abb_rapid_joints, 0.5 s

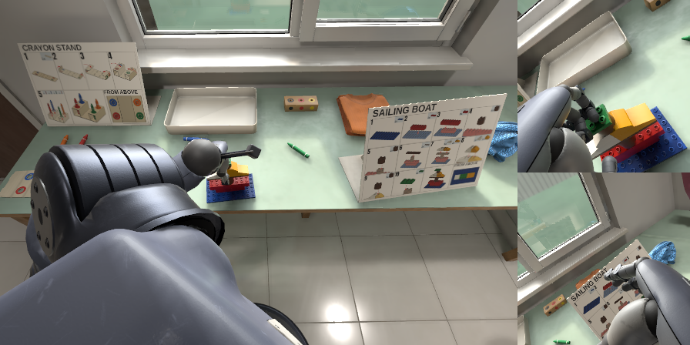R joints 47 26 -18 126 -124 83 -102, 498 -49 1236, 4 85 -52, 100 -2 4, 96, tips 15 -12 123, 21 106 124, 4 106 125, -13 107 122, -28 104 102. L joints -35 24 24 141 4 -85 58, 297 420 896, 8 -3 -100, -57 -82 -2, 28, tips 16 -18 107, 17 -77 105, 6 -44 74, -10 -40 66, -21 -39 59. Torso joints 754. Base. Head 49 54. Camera 96 51 1455, 39 44 -81, 75 -66 0
T_ROB_R: MoveAbsJ [46.6,25.7,-18.2,126.2,-123.7,83.1,-102.0], vmax, fine, tool0;
T_ROB_R: g_MoveTo 96.0;
T_ROB_R: Set_thumb [14.9,-12.0,123.1];
T_ROB_R: Set_index [21.1,105.6,124.2];
T_ROB_R: Set_middle [3.9,106.3,125.3];
T_ROB_R: Set_ring [-12.5,106.7,121.6];
T_ROB_R: Set_little [-28.1,104.4,102.2];
T_ROB_L: MoveAbsJ [-35.0,24.1,23.5,140.5,4.3,-85.4,58.0], vmax, fine, tool0;
T_ROB_L: g_MoveTo 27.5;
T_ROB_L: Set_thumb [16.5,-17.6,106.7];
T_ROB_L: Set_index [16.7,-76.6,104.7];
T_ROB_L: Set_middle [6.2,-43.7,73.8];
T_ROB_L: Set_ring [-10.0,-40.1,66.0];
T_ROB_L: Set_little [-21.4,-38.7,59.1];
Set_torso [753.9];
Set_base [0.0,0.0,0.0];
Set_head [48.7,54.5];

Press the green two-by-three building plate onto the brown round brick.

T_ROB_R: MoveAbsJ [46.8,25.8,-18.1,126.2,-123.5,83.2,-101.9], vmax, fine, tool0;
T_ROB_L: MoveAbsJ [-32.9,26.8,25.7,142.5,9.2,-91.8,57.8], vmax, fine, tool0;
T_ROB_L: g_MoveTo 28.0;
T_ROB_L: Set_thumb [16.4,-17.6,106.8];
T_ROB_L: Set_index [15.8,-76.3,109.1];
T_ROB_L: Set_middle [6.3,-43.8,73.5];
T_ROB_L: Set_little [-21.2,-38.8,59.2];
Set_base [0.0,0.1,0.0];
